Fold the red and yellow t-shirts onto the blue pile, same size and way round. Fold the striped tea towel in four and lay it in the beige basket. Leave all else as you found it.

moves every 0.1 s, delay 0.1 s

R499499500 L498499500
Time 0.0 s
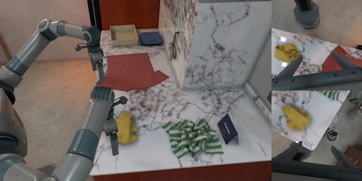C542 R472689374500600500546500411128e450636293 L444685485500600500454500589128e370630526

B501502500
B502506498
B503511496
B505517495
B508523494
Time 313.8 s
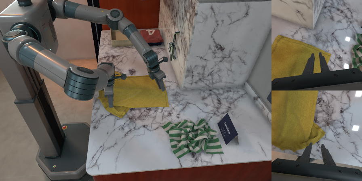C542 R463716459499600509507509401039e453610379 L543720496533594508549489414020e467623550

hold
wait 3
L498498501
R499498501
Re500502500 Le500505498
Re499504499 Le500506499
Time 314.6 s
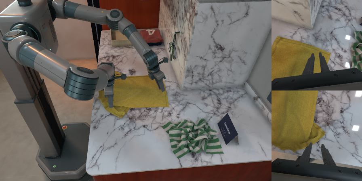C542 R463716459499600509507509401039e453610379 L543720496533594508548490413020e467624549

Re498506498 L498498501e501508500
Re498506498 Le501508501
Re498507498 Le501508502
Re497508498 Le501509501
Re497508498 Le501510501
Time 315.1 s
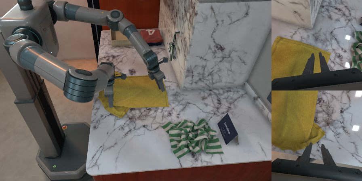C542 R463716459499600509507509401039e452613378 L543720496533594508548490413020e468625551

R498498501e496509497 Le501511501
Re496510497 Le501512501
Re496510497 Le500512501
Re497509498 Le501510501
Re497509499 Le500511500
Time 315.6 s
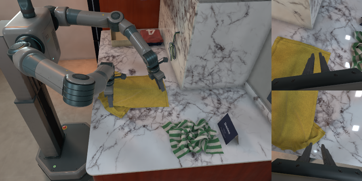C542 R463716459499600509507509401039e450616376 L543720496533594508548490413020e468629553

Re497510499 Le499511499
Re496509499 Le500511499
R499499501e496511498 L499499501e499513499
Re496511498 Le499513499
Re496511499 Le499512500
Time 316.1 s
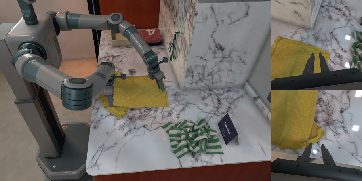C542 R463716459499600509507509401039e448620375 L543720496533594508548490413020e468632554

R499500501e496511499 Le499512499
Re496510499 Le499512499
Re497509499 Le499511498
L499499501
Re499505500 Le500507497
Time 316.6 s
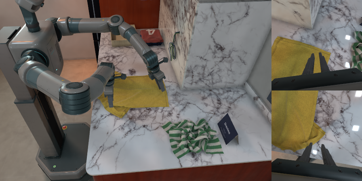C542 R463716459499600509507509401039e446624374 L543720496533594508548490413020e468635555

hold
L498500501
hold
hold
R502503500500501500503 L500503497501503500518
R506508499 L501506493503506500500
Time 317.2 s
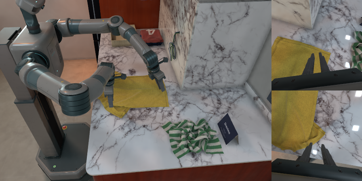C542 R463716459499600509507509401039e446624374 L543720496533594508548490413020e468636555

R512513497 L503510486505511500500
R516517495 L505513482507515500500
R518519495499500499500 L506515478508517500500
R518521495 L506517478508518500500
R519520495 L506516478508518499500
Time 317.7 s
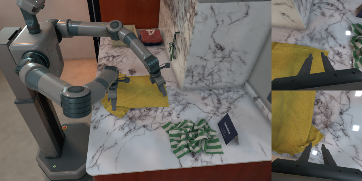C542 R469723458499600509506509401042e448629375 L545725489534594510531498405038e466643543

R518520495 L505516479507518499500
R516516496 L504513482506516499500
R512513497 L503510486505512499500
L501505492503507499500
hold
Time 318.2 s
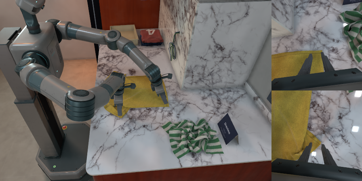C542 R476731455499600508506508401042e449633376 L548732480536593510508508401038e463651531

hold
hold
R499500501 L499499502500500500500
hold
R499502501 L498501501
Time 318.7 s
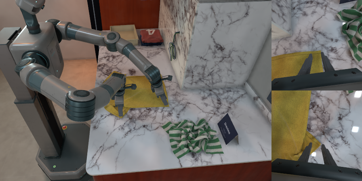C542 R477731455500600508506508401042e449633376 L548732480537592511507509401038e463651531

R499507501e504502505 L498505501499500500500
R499512502 L498509501
R499515502499500500500 L498511502498500500500
R500515501 L498512502
R500515501 L499511502498500499500
